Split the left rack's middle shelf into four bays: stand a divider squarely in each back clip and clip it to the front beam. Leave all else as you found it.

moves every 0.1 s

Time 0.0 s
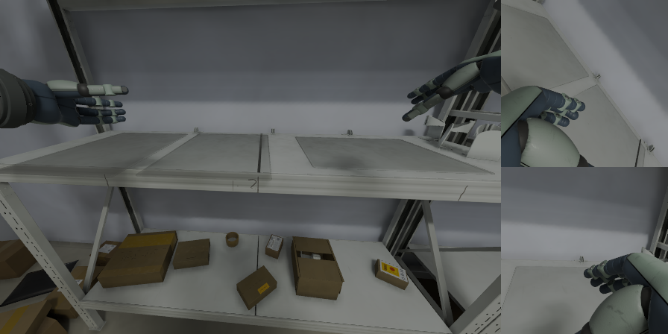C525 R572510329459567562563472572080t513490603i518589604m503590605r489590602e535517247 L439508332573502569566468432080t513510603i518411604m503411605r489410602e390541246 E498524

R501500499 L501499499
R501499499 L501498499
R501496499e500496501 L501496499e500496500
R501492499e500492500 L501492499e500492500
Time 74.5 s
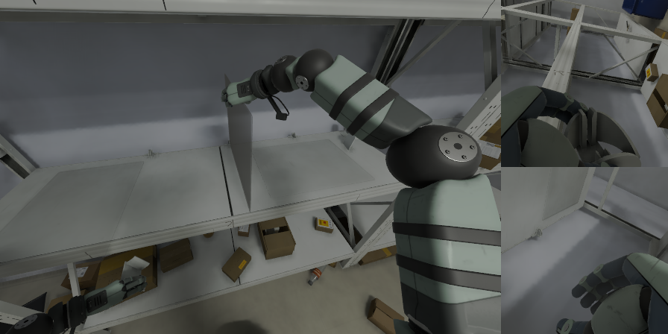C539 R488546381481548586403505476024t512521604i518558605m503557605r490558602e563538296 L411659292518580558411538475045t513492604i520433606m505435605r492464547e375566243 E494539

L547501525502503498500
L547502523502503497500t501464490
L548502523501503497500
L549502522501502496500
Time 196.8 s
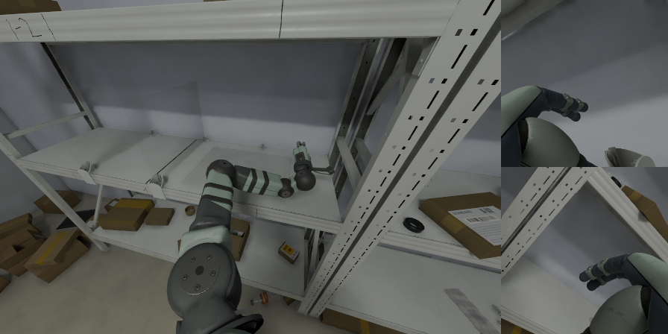C536 R592679217507590542548460578070t512498604i520581606m506580605r492534555e568602124 L559598404545549575535567435079t513507604i520414606m505415605r492466555e476583351 E565536

L499503504492488489500
L500503504492488489500
L500504505491488489500
L500503506491489489500
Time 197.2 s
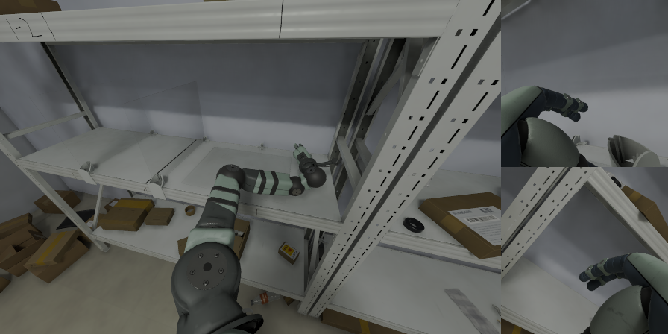C536 R592679217507590542548460578070t512498604i520581606m506580605r492534555e568602124 L559600406539552576557551436079t513507604i520414606m505415605r492466555e483588351 E565536

L499503506491489489500
L499502507492488489500
L499502507492488489500
L500501508491488489500
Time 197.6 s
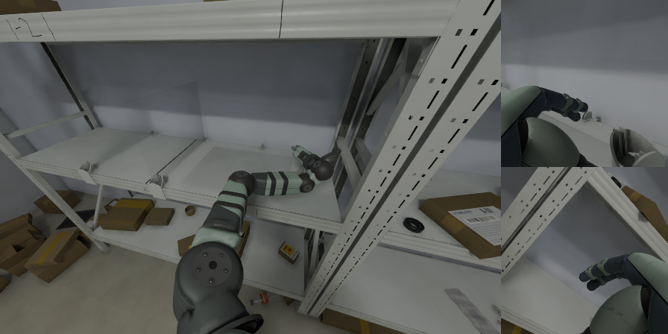C536 R592679217507590542548460578070t512498604i520581606m506580605r492534555e568602123 L559602410535556575575532442079t513507604i520414606m505415605r492466555e491593350 E565536

L500501508491488489500
L500501507492490491500
L500500505494493493500
L499499502497496496500
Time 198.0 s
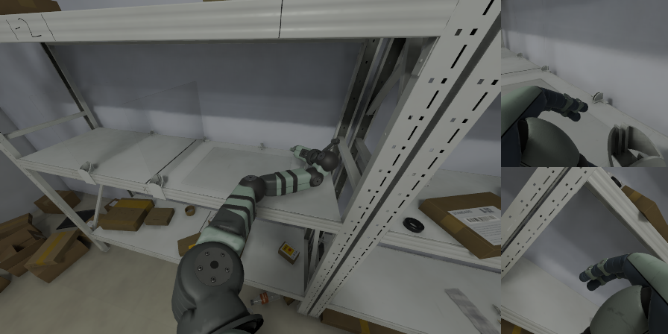C536 R592679217507590542548460578070t512498604i520581606m506580605r492534555e568602123 L560603413532560574585516450079t513507604i520414606m505415605r492466555e499596347 E565536

hold
hold
hold
L505508510
L511517521500501501500
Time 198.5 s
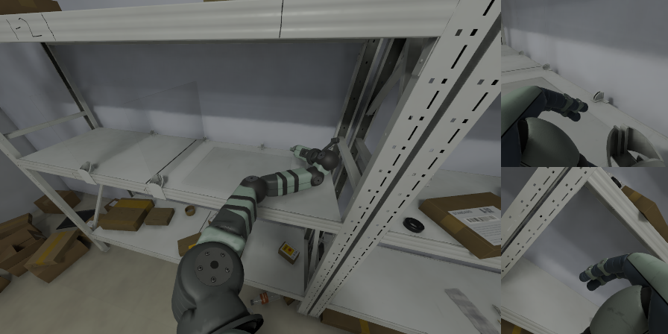C536 R592679217507590542548460578070t512498604i520581606m506580605r492534555e568602124 L561603415532559574585516451079t513507604i520414606m505415605r492466555e502598347 E565536

L513521523
L511518521
L506513516
L503509511
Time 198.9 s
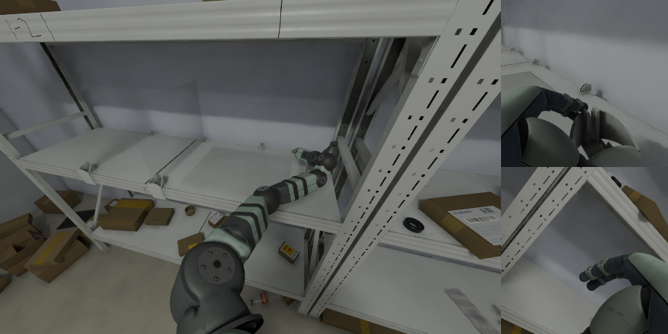C536 R592679217507590542548460578070t512498604i520581606m506580605r492534555e568602123 L565612424532560573585516450079t513507604i520414605m505415605r492466555e511603341 E565536

L501504505
hold
L499499499
hold
Lt500498500m500501500
Lt500495500i500503500m500505500
